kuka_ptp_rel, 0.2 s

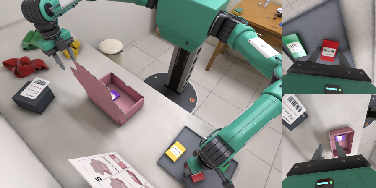R joints 108 20 -98 49 -64 97 -57, 754 -167 224, -7 21 -97, -100 4 8, 44. L joints 105 48 -120 68 -73 77 -108, 700 458 21, -1 0 -100, 84 -55 0, 62. Torso joints 528. Base. Camera 1008 375 737, -51 -34 -79, -63 78 6

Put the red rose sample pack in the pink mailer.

L: PTP_REL {A1 0.17, A2 0.21, A3 -0.16, A4 0.64, A5 -0.48, A6 -0.34, A7 0.47}
L: GRIP(44.4)
